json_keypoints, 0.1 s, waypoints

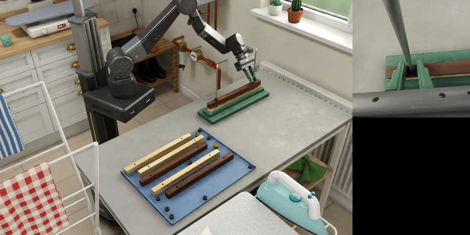R 593 438 108, 64 -21 -74, -32 -95 0, 20. Base. Camera 1261 -1156 1146, -48 64 -60, 82 57 -4
{"arm": {"points": [516.2, 462.7, 196.9, 599.0, 456.5, 108.0, 586.4, 418.6, 107.9]}, "base": [0.0, 0.0, 0.000]}

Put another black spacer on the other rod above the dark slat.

{"arm": {"points": [517.1, 463.2, 197.8, 600.2, 459.7, 108.2, 585.3, 415.6, 108.2]}, "base": [0.1, -0.1, 0.000]}
